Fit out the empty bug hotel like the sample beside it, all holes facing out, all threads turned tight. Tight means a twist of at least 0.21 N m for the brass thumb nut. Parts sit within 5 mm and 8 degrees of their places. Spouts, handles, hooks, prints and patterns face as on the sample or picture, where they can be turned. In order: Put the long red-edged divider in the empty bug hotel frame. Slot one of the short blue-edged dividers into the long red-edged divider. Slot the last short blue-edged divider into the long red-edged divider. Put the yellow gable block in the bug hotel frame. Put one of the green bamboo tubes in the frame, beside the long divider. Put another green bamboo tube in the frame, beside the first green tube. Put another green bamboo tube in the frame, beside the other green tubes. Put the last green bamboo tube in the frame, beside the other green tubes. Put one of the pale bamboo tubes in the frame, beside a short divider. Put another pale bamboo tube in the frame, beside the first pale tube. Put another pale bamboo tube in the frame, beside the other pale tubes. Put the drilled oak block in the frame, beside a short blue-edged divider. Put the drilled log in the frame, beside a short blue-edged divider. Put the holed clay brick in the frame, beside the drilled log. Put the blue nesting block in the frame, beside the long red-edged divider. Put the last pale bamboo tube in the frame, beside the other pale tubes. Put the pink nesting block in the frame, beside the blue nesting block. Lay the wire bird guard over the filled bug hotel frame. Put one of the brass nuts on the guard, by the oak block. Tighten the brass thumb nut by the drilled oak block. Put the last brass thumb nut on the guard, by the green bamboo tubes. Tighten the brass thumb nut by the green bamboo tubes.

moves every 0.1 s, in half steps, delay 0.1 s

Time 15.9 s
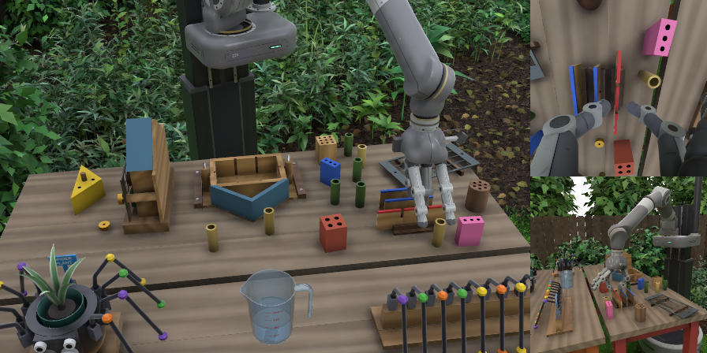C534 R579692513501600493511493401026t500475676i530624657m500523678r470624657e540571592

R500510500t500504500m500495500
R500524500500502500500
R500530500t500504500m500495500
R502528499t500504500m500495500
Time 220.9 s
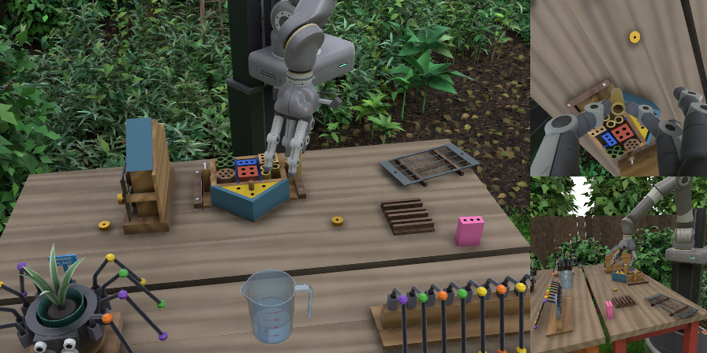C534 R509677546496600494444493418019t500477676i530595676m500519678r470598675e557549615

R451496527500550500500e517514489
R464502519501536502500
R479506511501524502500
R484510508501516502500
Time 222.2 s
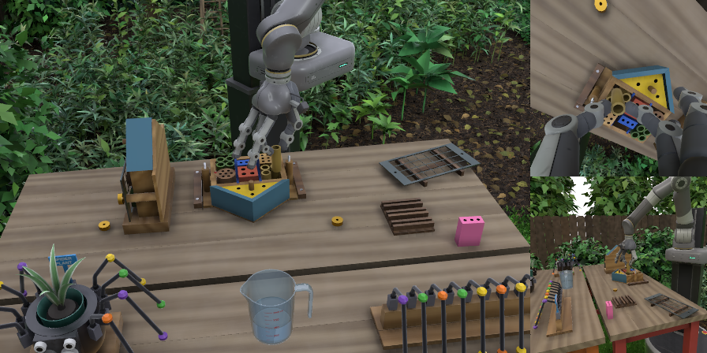C534 R499679551495600497419494441019t500477676i530595676m500519678r470598675e560553610

R500512500
R497510502
R495508503
R497510502
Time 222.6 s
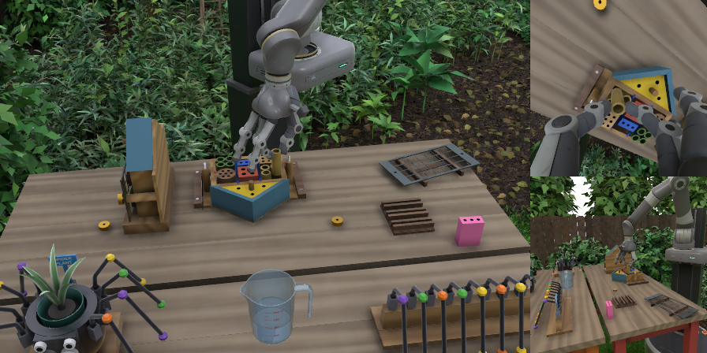C534 R499681551495600497419494441019t500477676i530595676m500519678r470598675e560554609

R498512501
R500510500
R500510500
R500510500
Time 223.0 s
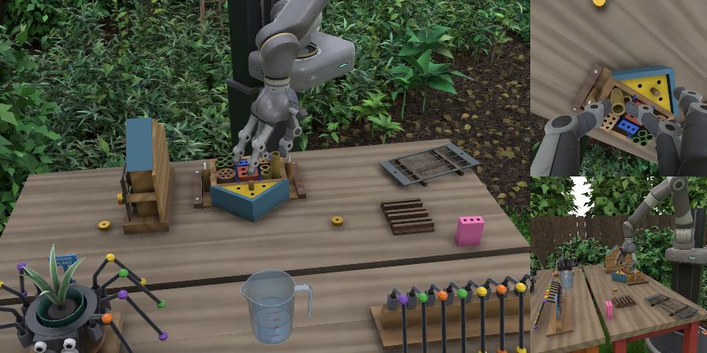C534 R499684551495600497419494441019t500477676i530595676m500519678r470598675e559554607

R499510498
R500510500
R500512500
R502512499
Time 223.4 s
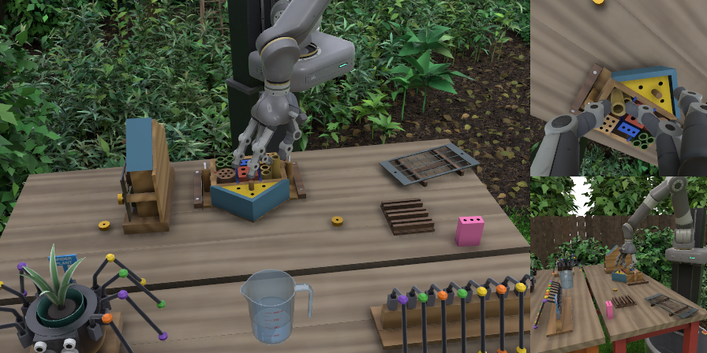C534 R499686551495600497419494441019t500477676i530595676m500519678r470598675e559556605

R502510499
R500510500
R500510500
R500510500
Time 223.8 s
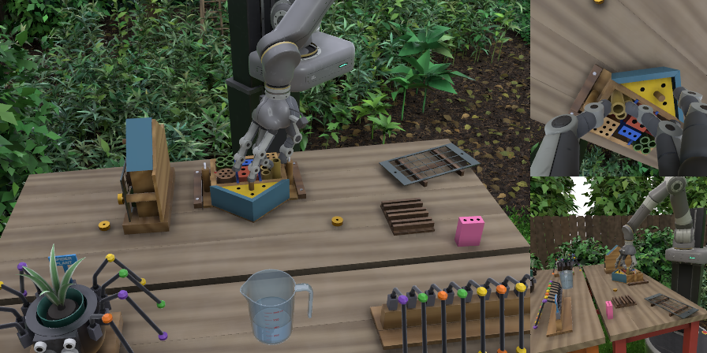C534 R499689551495600497419494441019t500477676i530595676m500519678r470598675e559557603

R500510500
R500512500
R502512499
R502510499
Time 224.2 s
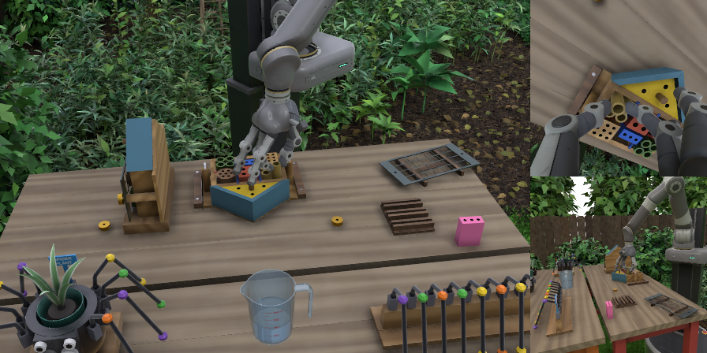C534 R499691551495600497419494441019t500477676i530595676m500519678r470598675e559558602

R500506500
hold
hold
hold
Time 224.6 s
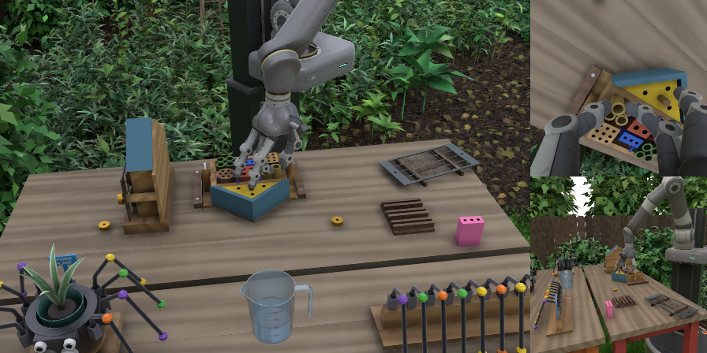C534 R499692551495600497419494441019t500477676i530595676m500519678r470598675e559558601

R500498500t500506498m500492497
R500494500t500501500m500498500
R502480499t500499500m500501500
R502468499t500497500m500502500
R506466498500496500500t500496500m500503500
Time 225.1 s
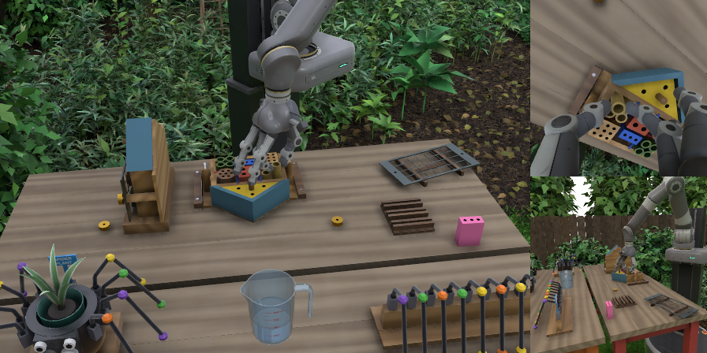C534 R499688551495600496419494441023t500475676i530595676m500521678r470598675e559556604

R513472494500492500500t500494500i500505498m500507500r500505497
R523480487500484500500t500486500i500517491m500514500r500515491e505494518
R534488482502476499500t500479500i500520489m500521500r500516490e505496516
R556496475502462499500t500483500i500518488m500517500r500516489e504496514
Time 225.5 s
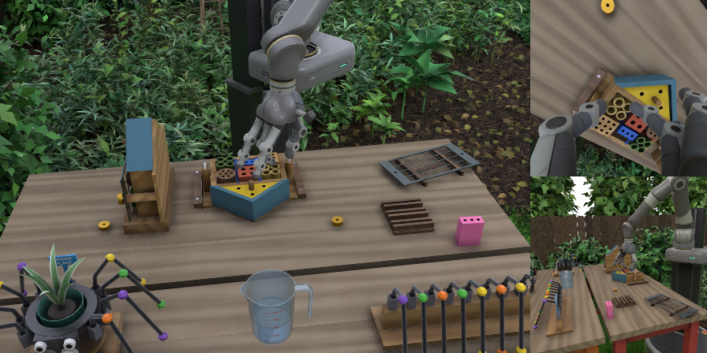C534 R504684548496600496427494432049t500463676i530610669m500535679r470610668e560554609

R575502465500450500500i500513490r500513490
R584506460500446500500i500509493r500509492
R584506460500444500500i500506495m500502500r500506495
R582506461499444498500
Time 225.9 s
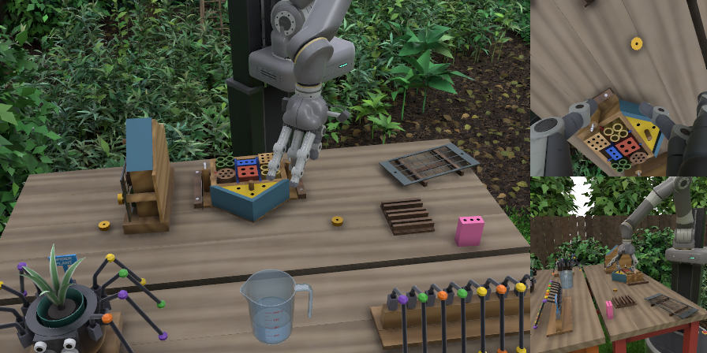C534 R522684540497600495460494408069t500453676i530623658m500545678r470623658e561553611

R582504461501446497500
R582504461502446499500i500501499
R582506461500444500500e511512491
R583506462499444498500e511514488
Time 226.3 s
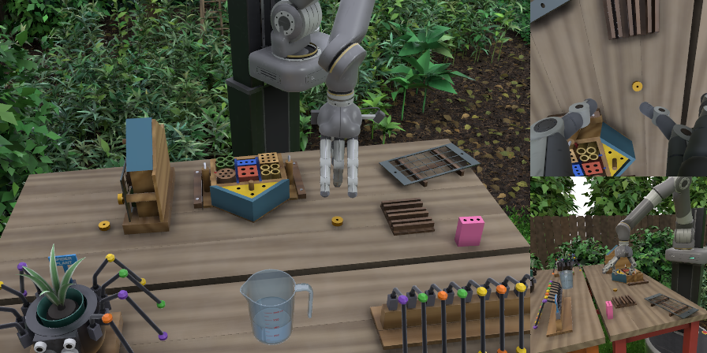C534 R540686531499600495503495400070t500453676i530624657m500545678r470625657e563555609

R583504462499446498500
R581504459499446498500
R581504459499446498500
R582504461500446500500
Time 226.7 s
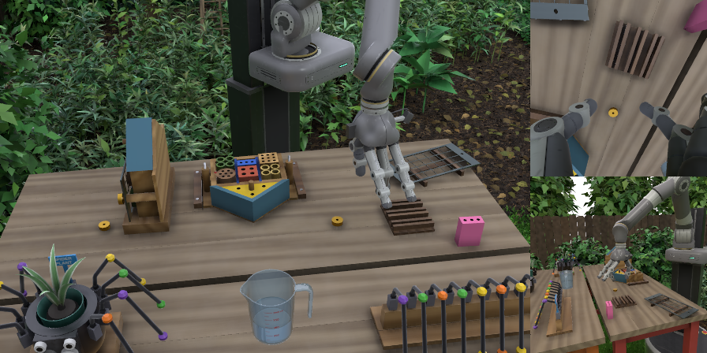C534 R559687522502600496545495411070t500453676i530625657m500545678r470625657e565559605

R582506461500446500500
R582506461499446498500
R582504461499444498500e513532472
R582504461501444497500e516536470
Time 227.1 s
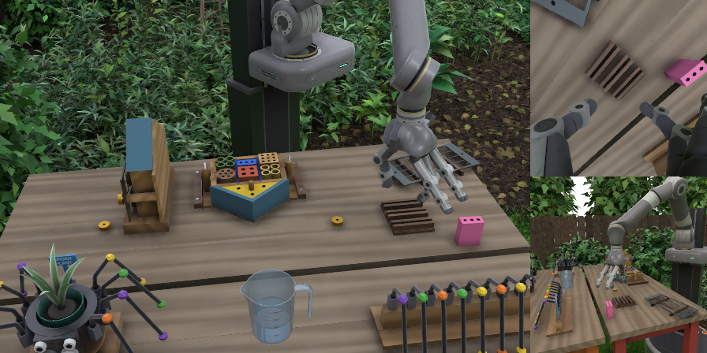C534 R578688513503600497578496438070t500453676i530625657m500545678r470625657e567566598

R584506460500446500500e511540466
R581506459500446500500e510544465
R580504462499446498500
R575504465499450498500
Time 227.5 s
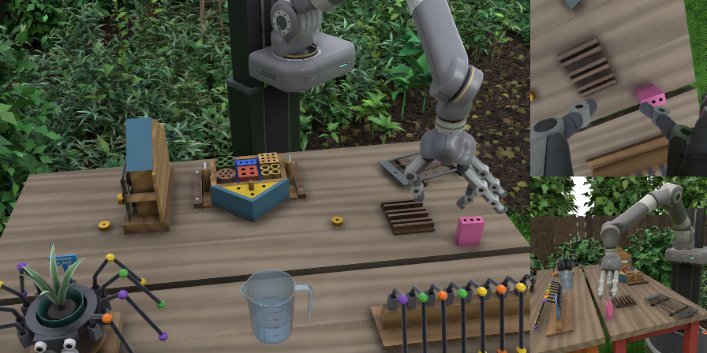C534 R596689505504600500597497476070t500453676i530625657m500545678r470625657e570576590

R566504469499458498500
R550504474499468498500
R534504482499478498500
R518502491499488498500
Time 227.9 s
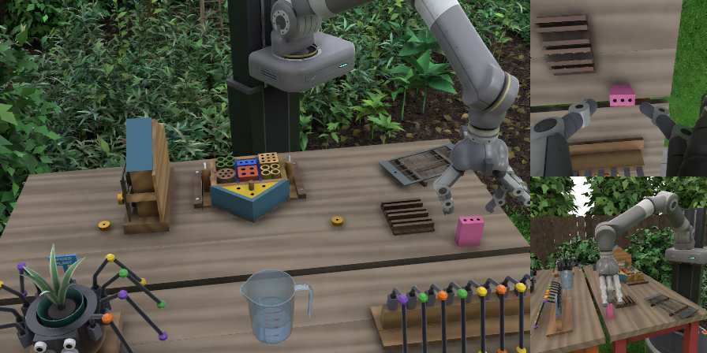C534 R608690499504600501600496503070t500453676i530625657m500545678r470625657e572585585

hold
hold
hold
R502514503t500505500m500495500
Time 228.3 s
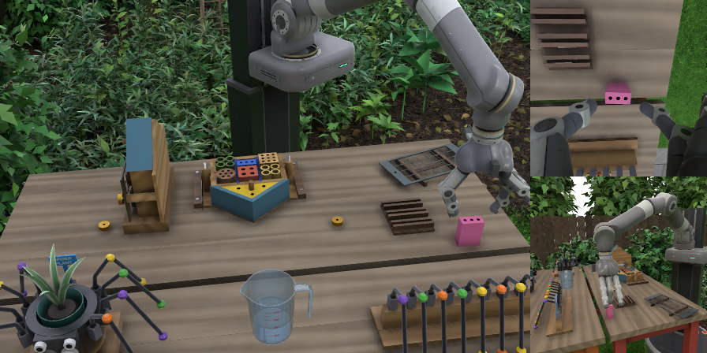C534 R608690499504600500600496504070t500453676i530625657m500545678r470625657e572586584

R503528505
R501532504t500505500m500495500
R499526503t500505500m500495500
R498520501499500498500t500505500m500494500
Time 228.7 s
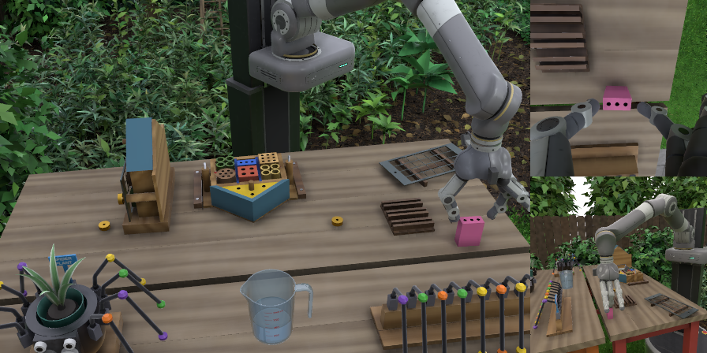C534 R609696500504600500600496504059t500458676i530625657m500540678r470625657e573588584

R500514500t500505500m500494500
R500506500t500505500m500494500
Rt500505500m500494500
Rt500506500m500494500
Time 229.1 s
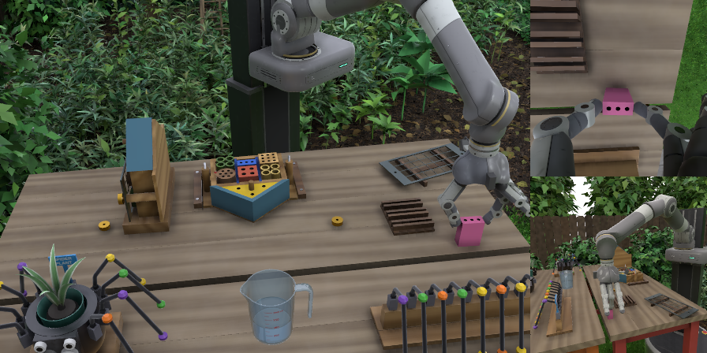C534 R609698500505600500600495504048t500463676i530625657m500534679r470625657e573588583

Rt500503499i500499501m500495498
Rt500506498i500495505m500489496r500497503
Rt500510497i500493506m500483495r500493506
Rt500511497i500493506r500492507
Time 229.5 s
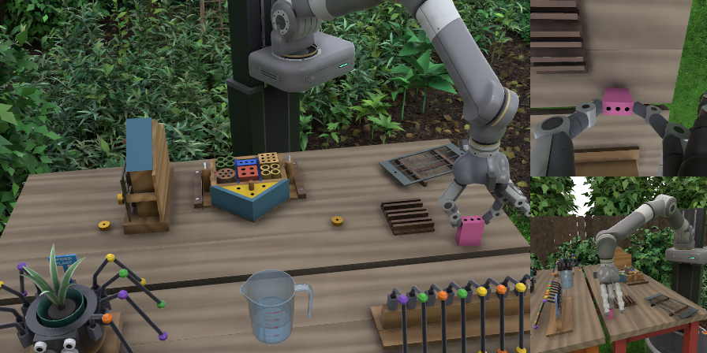C534 R609698500505600500600495504045t500464676i530621661m500532678r470622660e573588583

Rt500512497i500492506m500483495r500492506
R500498500i500492506m500483496r500492506
R497486502i500492506r500492506
R492474503i500492505r500492505
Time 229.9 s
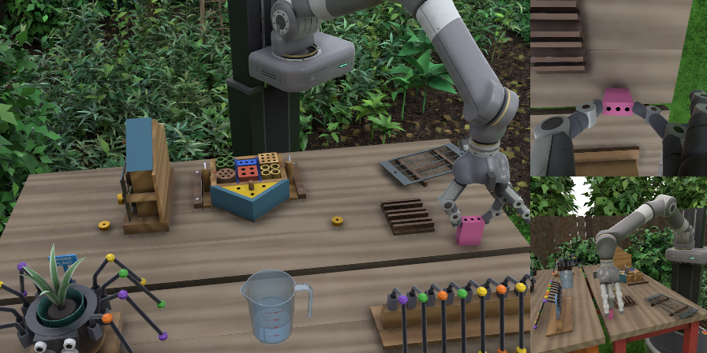C534 R609697500505600500600495504045t500464676i530612668m500532678r470612667e572587584

R482468509
R470468517i500495503
R451468527i500494503r500495503e484448527
R431472538i500494503r500493504
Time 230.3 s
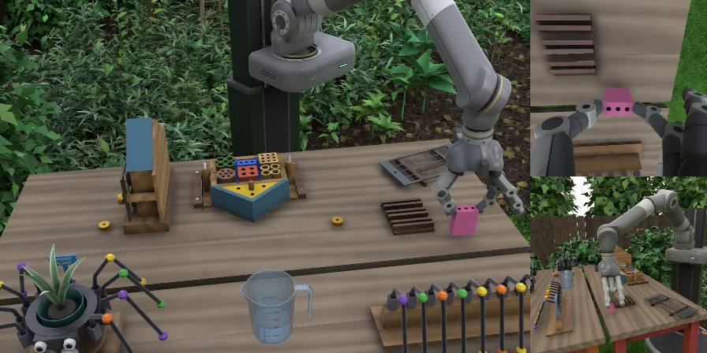C534 R602690503505600500600495504045t500464676i530604672m500532678r470605672e569578588

R420478545501498502500
R412480548i500495502
R410482549
R410482549i500495502r500498500
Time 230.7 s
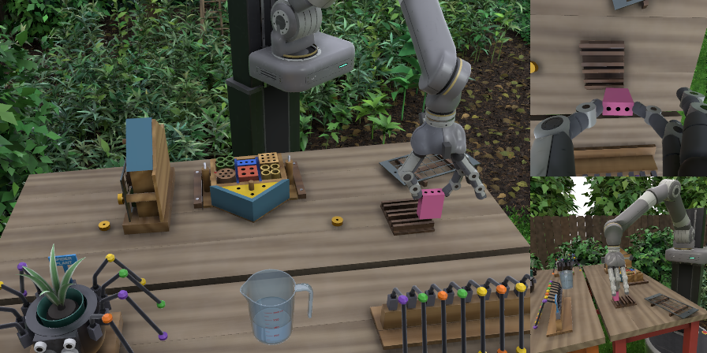C534 R583686514505600500600495505045t500464676i530597675m500532678r470599675e560563595

R409482550501498502500e459450532
R410482549r500498501e460454534
R412482548r500497501e457458533
R410482549e456462531
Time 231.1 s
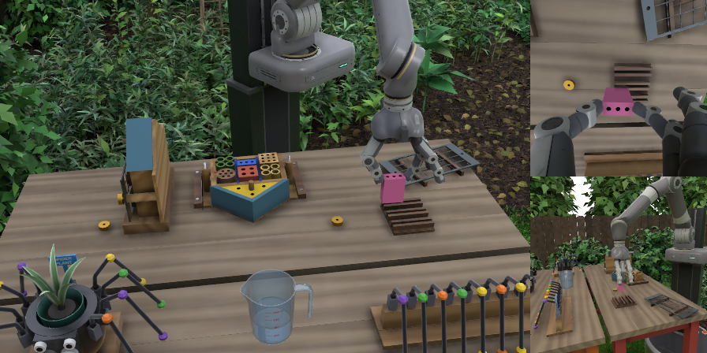C534 R563682525505600499600495506045t500464676i530595676m500532678r470596676e550552603

R409482548503498501500e454464532
R412482548
R412484548
R410482549
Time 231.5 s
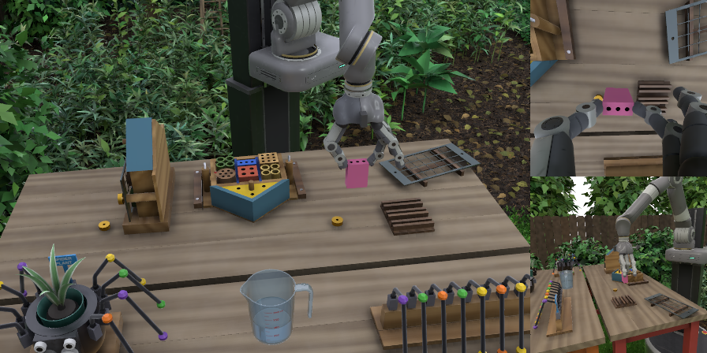C534 R543678536505600500600495507045t500464676i530594676m500532678r470594676e539544611

R410482549501498502500
R412482548
R409482548
R410482549
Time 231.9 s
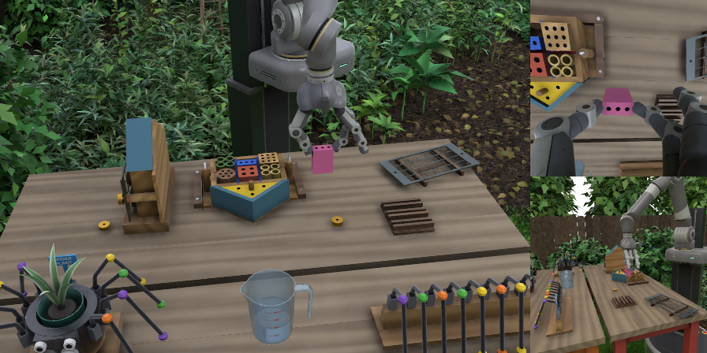C534 R523674547505600500600495508045t500464676i530594676m500532678r470594676e528539620

R412484548501498502500
R412486548
R412494548
R412502548
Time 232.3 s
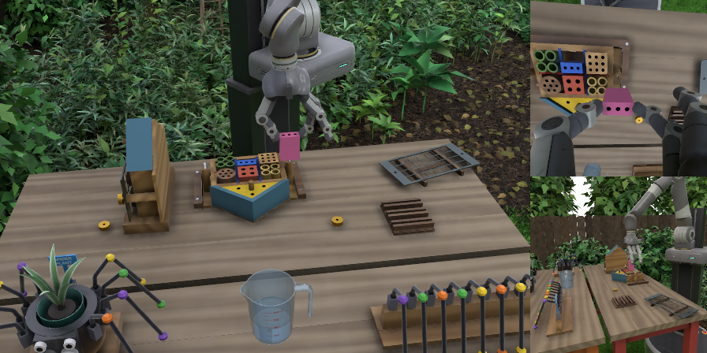C534 R503671558505600500599495510045t500464676i530594676m500532678r470594676e520536628

R413510545
R415516546501498502500
R429518537
R448518530
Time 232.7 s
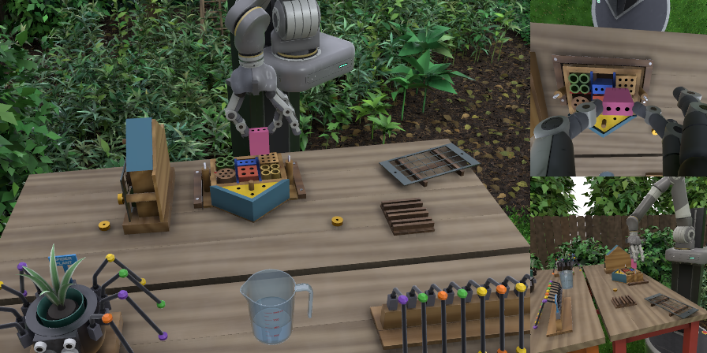C534 R485674568505600500599495510045t500464676i530594676m500532678r470594676e516535629

R466518518
R479518511
R490510507
R497502502500500500500
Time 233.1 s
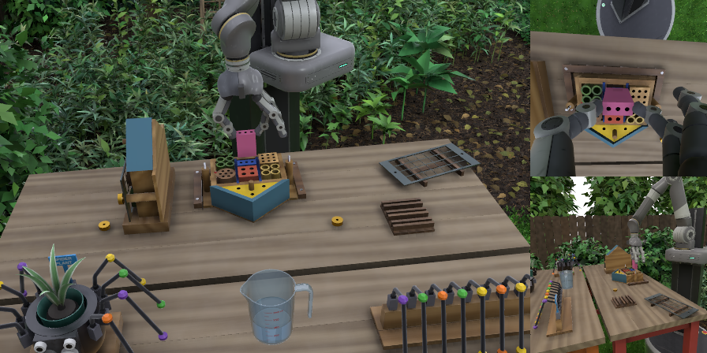C534 R479678571505600500599495510045t500464676i530594676m500532678r470594676e515536626

hold
hold
hold
R499504498
R499508498
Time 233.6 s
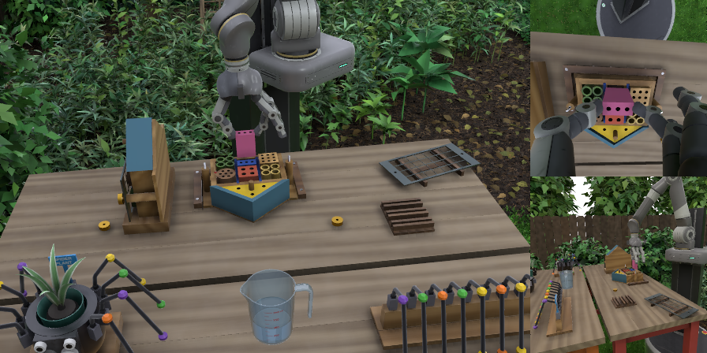C534 R479678571505600500599495510045t500464676i530594676m500532678r470594676e515536625

R499510498
R500510500e507502488
R501510502e507502488
R500510500e502502489
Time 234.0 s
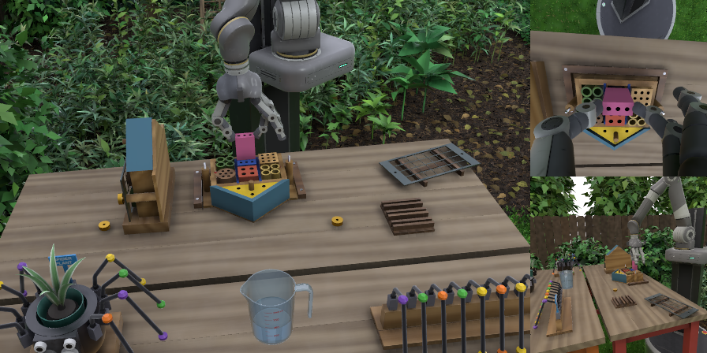C534 R479680571505600500599495510045t500464676i530594676m500532678r470594676e516537622

R499510498e501502490
R499510498e501504490
R500510500e501502490
R500510500e501502490
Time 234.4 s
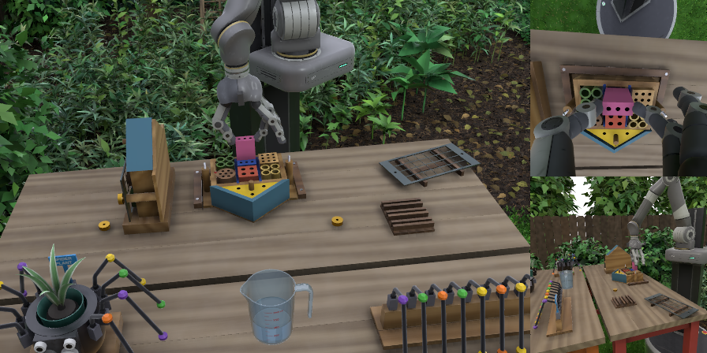C534 R479682570505600500599495510045t500464676i530594676m500532678r470594676e516538620

R500510500e501502490
R500510500e501504490
R500510500e501504490
R500512500
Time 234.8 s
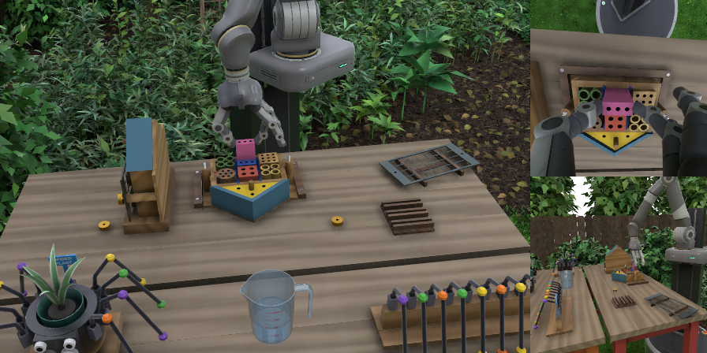C534 R479685571505600500599495510045t500464676i530594676m500532678r470594676e516539617

R500512500
R500510500497500499500
R500510500
R500510500
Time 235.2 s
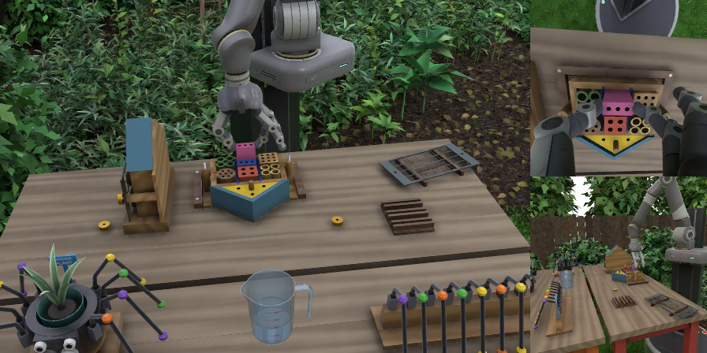C534 R479687570505600499599495510045t500464676i530594676m500532678r470594676e515540615

R500510500
R500510500
R500510500
R500510500
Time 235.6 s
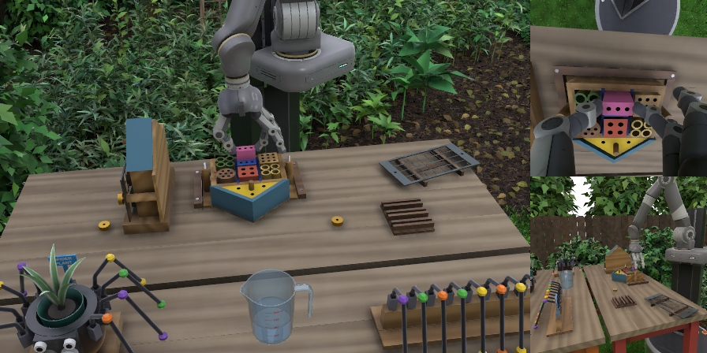C534 R479690570505600499599495511045t500464676i530594676m500532678r470594676e515541613

R500510500
R501506502
hold
hold
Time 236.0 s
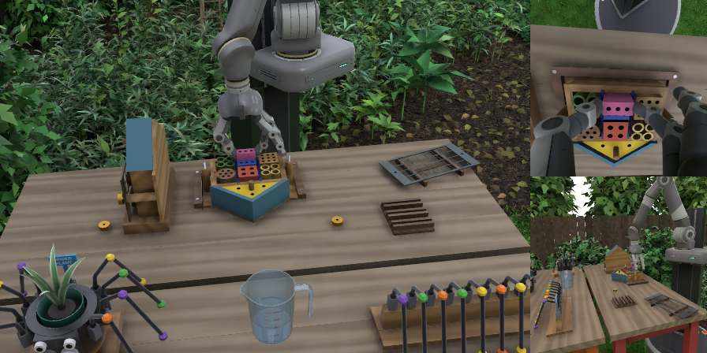C534 R479692571505600499599495511045t500464676i530594676m500532678r470594676e515541611

R500498500t500508498m500487497
R500496500t500503499m500496499
R503488501t500499500m500501500
R507480500t500498500m500502500
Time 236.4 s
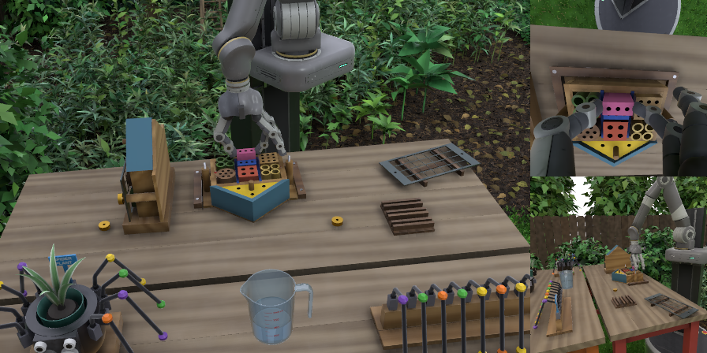C534 R479691571505600499599495510046t500463676i530594676m500533678r470594676e515541613

R516478502500504500500t500497500m500503500
R525482502503508501500t500496500m500504500
R550490503503514501500t500488500i500514493m500512500r500514493
R574498504500520500500t500481500i500520489m500519500r500520489
